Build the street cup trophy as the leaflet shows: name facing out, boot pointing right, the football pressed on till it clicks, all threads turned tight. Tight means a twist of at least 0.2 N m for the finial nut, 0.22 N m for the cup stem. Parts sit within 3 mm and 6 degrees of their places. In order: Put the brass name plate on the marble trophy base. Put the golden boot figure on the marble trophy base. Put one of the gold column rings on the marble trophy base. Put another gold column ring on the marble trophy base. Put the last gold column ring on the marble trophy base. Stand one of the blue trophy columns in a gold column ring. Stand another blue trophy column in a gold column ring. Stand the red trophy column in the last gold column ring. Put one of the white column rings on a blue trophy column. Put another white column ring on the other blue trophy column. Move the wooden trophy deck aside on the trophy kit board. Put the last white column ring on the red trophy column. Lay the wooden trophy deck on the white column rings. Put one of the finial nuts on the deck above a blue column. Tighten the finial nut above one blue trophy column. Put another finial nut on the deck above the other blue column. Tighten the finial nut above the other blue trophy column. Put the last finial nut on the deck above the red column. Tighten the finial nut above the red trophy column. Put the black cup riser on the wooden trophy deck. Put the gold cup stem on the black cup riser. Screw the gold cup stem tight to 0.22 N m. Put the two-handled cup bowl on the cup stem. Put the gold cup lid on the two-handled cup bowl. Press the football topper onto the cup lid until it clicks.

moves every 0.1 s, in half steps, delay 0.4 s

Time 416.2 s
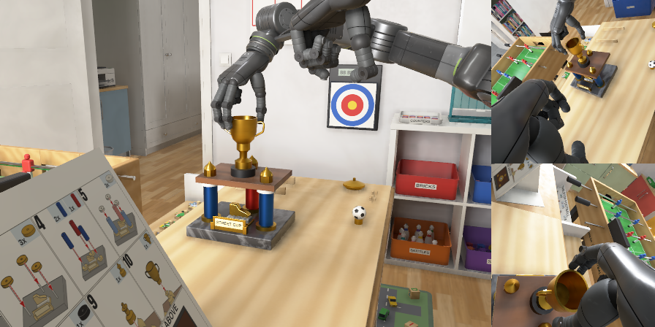C515 R500536476502600500420501440070t515504625i524589625m506589625r490540564l479539558e584496530 L531512397512599507554500416027t516483607i516424608m506456574r490460566l479461560e566496307

R511446506
R523458515
R543478536
R564496555
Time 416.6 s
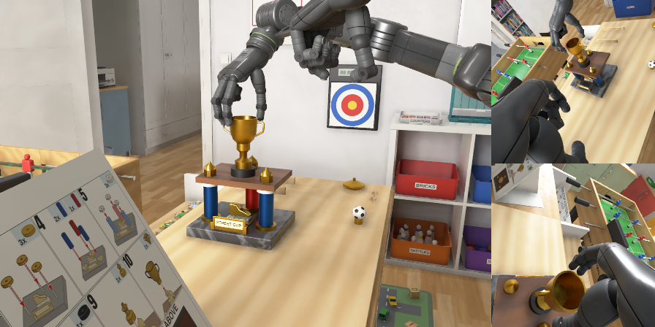C515 R500532476502600499420501440070t515504625i524589625m506589625r490540566l479539560e584495530 L531512397512599507554500416027t516483607i516424608m506456574r490460566l479461560e566496307

R579516571
R584528576
R584538576500498500500
R583542571
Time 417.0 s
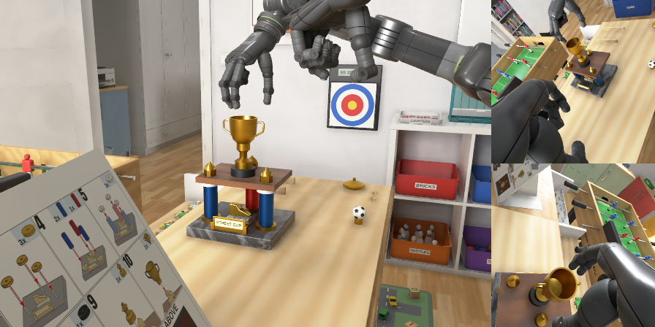C515 R507527482502600500420501440070t515504625i524589625m506589625r490540566l479539560e591497534 L531512397512599507554500416027t516483607i516424608m506456574r490460566l479461560e566496307

R583546571500498500500
R583548571
R581550571
R581552571502498500500
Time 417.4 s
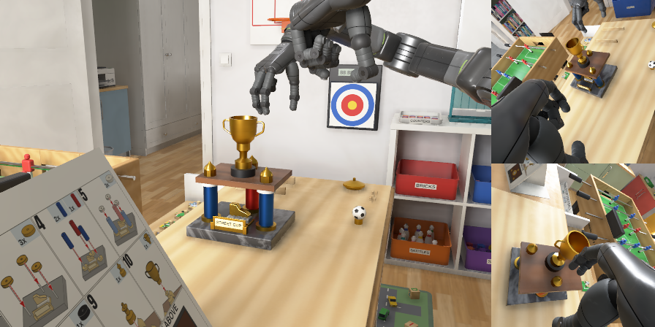C515 R523534497501600499421500439070t515504625i524589625m506589625r490540566l479539560e608508542 L531512397512599507554500416027t516483607i516424608m506456574r490460566l479461560e566496307

R579554569e587566495
R577554568e580566489
R576556566500498500500e580566483
R575558568
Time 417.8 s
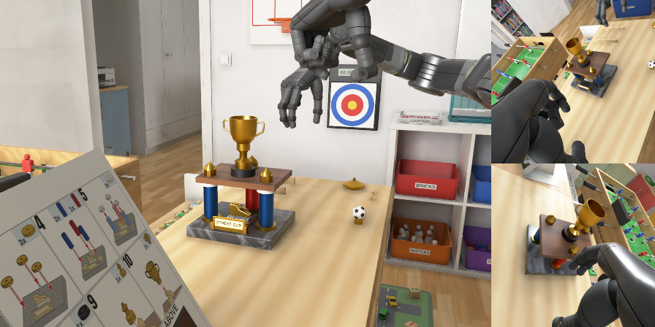C515 R540545513500600500421500438070t515504625i524589625m506589625r490540566l479539560e626520545 L531512397512599507554500416027t516483607i516424608m506456574r490460566l479461560e566496307

R575562568
R575564568
R574568565e562540471
R570568563500498500500e556538469
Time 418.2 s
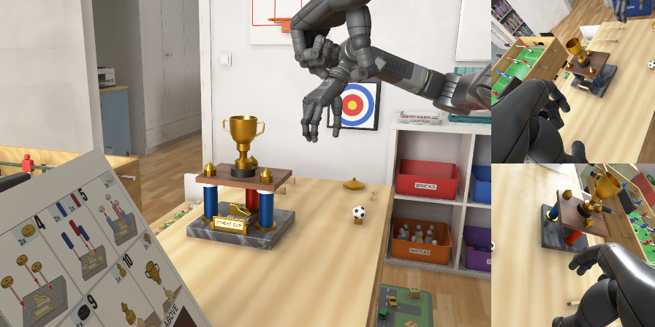C515 R553556525500600500422500438070t515504625i524589625m506589625r490540566l479539560e642533542 L531512397512599507554500416027t516483607i516424608m506456574r490460566l479461560e566496307

R565574557e545534471
R558576552e541528472
R543570536
R526554522
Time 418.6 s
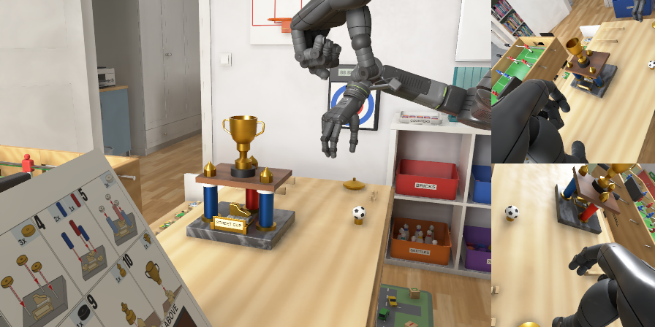C515 R567569538500600500422500437070t515504625i524589625m506589625r490540566l479539560e655541536 L531512397512599507554500416027t516483607i516424608m506456574r490460566l479461560e566496307

R512532509
hold
hold
hold
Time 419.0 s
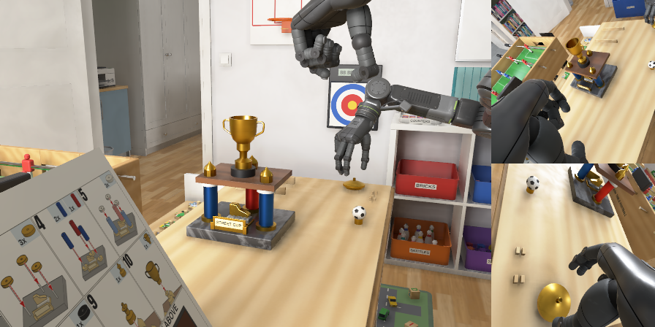C515 R576584546500600499422500437070t515504625i524589625m506589625r490540566l479539560e661545532 L531512397511599507554500416027t516483607i516424608m506456574r490460566l479461560e566496307

hold
hold
R498496500
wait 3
R498516498
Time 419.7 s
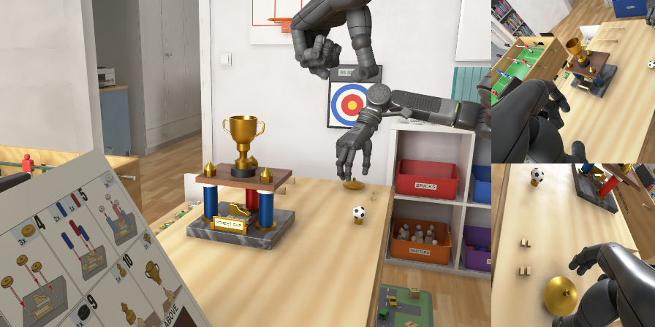C515 R576584546500600500422500437070t515504625i524589625m506589625r490540566l479539560e661545532 L531512397512599507554500416027t516483607i516424608m506456574r490460566l479461560e566496307

R498534500502498500500
R500538500
R500526500
hold
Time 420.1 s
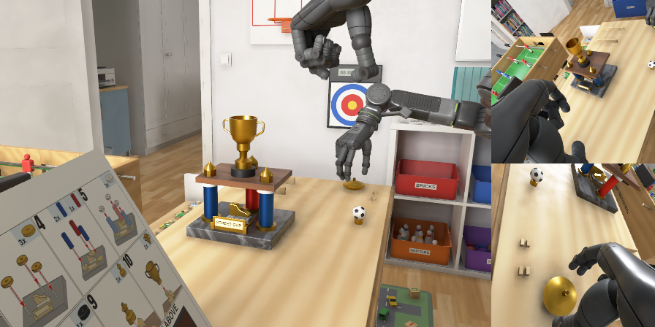C515 R576585546500600500422500437070t515504625i524589625m506589625r490540566l479539560e661545532 L531512397512599507554500416027t516483607i516424608m506456574r490460566l479461560e566496307

hold
R500498498
hold
hold
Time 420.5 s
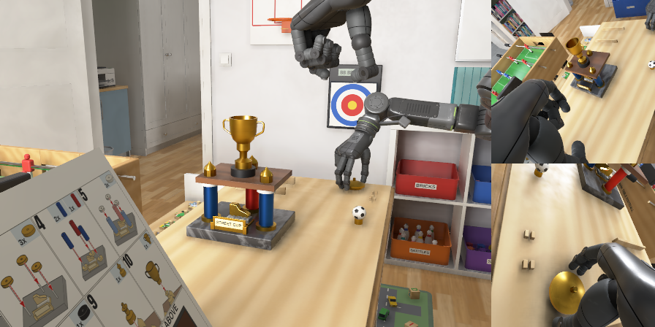C515 R576591547500600500423500436070t515504625i524589625m506589625r490540566l479539560e661546532 L531512397512599507554500416027t516483607i516424608m506456574r490460566l479461560e566496307

hold
Rt500502500i500497500m500497500
Rt500504500i500495500m500495500
Ri500495500m500495500
Rt500504500i500495500m500495500
Rt500504500i500495500m500495500
Rt500504500i500495500m500495500
Rt500504500i500495500m500495500
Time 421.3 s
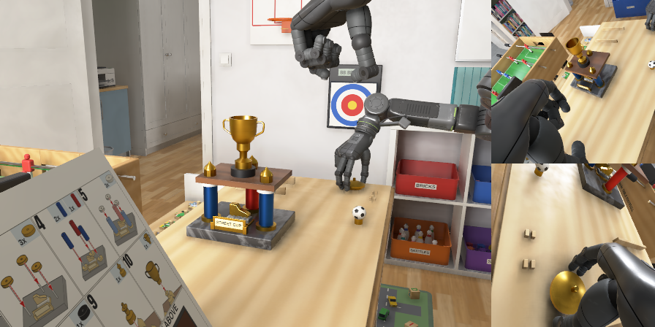C515 R576591547500600500423500436064t515506625i524585625m506586625r490540566l479539560e661546532 L531512397512599507554500416027t516483607i516424608m506456574r490460566l479461560e566496307

Rt500501500i500499500m500499500
Rt501508500i499497500m500497500r500500499l500500499
Rt501515499i499494500m500495499r500500497l501500497
Rt501519498i499492499m500493498
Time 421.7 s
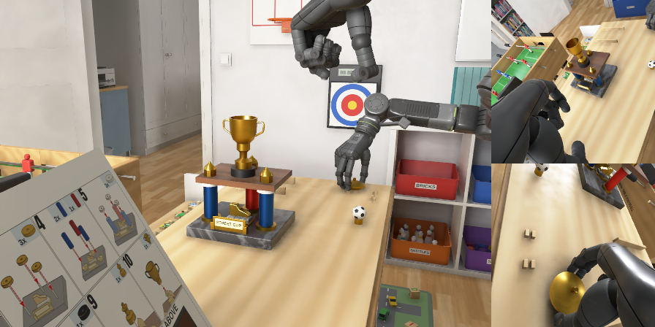C515 R576591547500600500423500436056t515509625i524580625m506580625r490540566l479539560e661546532 L531512397512599507554500416027t516483607i516424608m506456574r490460566l479461560e566496307

R500492498t501517498m500492498r500500497
R498484498t501518498i499489499m500490498r500500497l501500497
R497466495e498500502
R493446492r500500497
R482422482r500500497l500500498
